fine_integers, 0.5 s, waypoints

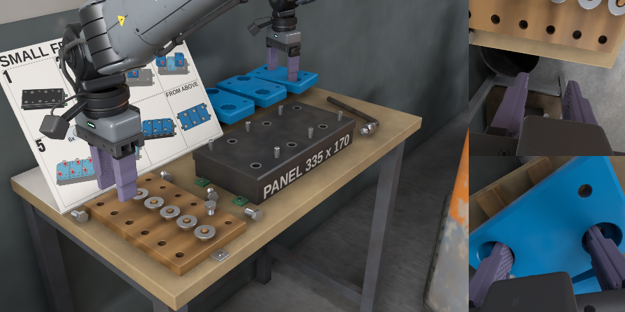R 385 -467 29, 1 0 -100, -96 28 -1, 82. L 130 260 112, 0 0 -100, -100 0 0, 41. Base. Camera -434 608 511, 60 -64 -48, -74 -68 -1
38454,-46715,2913,-18855,25060,-34,8168,12987,26011,11198,-22192,22232,-13,4053,0,0,0

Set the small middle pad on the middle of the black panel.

38391,-47007,6017,-18836,25047,-19,7184,12989,26024,11203,-22191,22232,-12,4053,-5,8,0
